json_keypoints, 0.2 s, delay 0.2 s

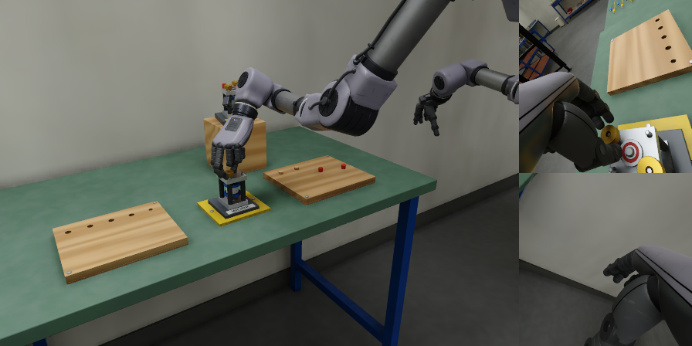R 612 -203 945, 5 -22 -97, 99 -12 7, 96, tips 15 -12 123, 26 105 124, 5 106 125, -16 106 122, -40 102 103. L 402 545 972, 0 0 -100, 64 -77 0, 29, tips 15 -25 125, 22 -69 126, 5 -69 126, -11 -40 66, -27 -38 59. Base. Camera -517 721 1365, 88 -25 -40, -28 -96 -3
{"right": {"points": [606.6, -177.3, 1062.3, 554.6, -196.7, 941.1, 669.5, -210.2, 949.5], "thumb": [15.0, -12.1, 123.1], "index": [25.9, 105.4, 124.4], "middle": [5.0, 106.3, 125.3], "ring": [-16.1, 106.2, 121.7], "little": [-39.7, 102.0, 103.2]}, "left": {"points": [403.0, 545.4, 1092.5, 418.1, 526.3, 972.5, 386.8, 563.7, 972.5], "thumb": [15.1, -24.9, 124.6], "index": [22.4, -68.5, 125.8], "middle": [5.0, -68.8, 125.7], "ring": [-11.3, -39.9, 65.8], "little": [-27.1, -37.6, 59.2]}, "base": [0.0, 0.0, 0.000]}

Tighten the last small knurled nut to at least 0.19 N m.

{"right": {"points": [606.6, -177.4, 1062.3, 554.5, -196.8, 941.2, 669.4, -210.3, 949.5], "ring": [-16.1, 106.2, 121.8]}, "left": {"points": [404.2, 545.4, 1092.5, 411.4, 534.9, 972.5, 395.9, 555.1, 972.5], "thumb": [15.1, -27.7, 123.7], "index": [21.0, -57.9, 125.9], "middle": [5.0, -59.4, 125.8], "ring": [-11.4, -39.7, 65.2]}}
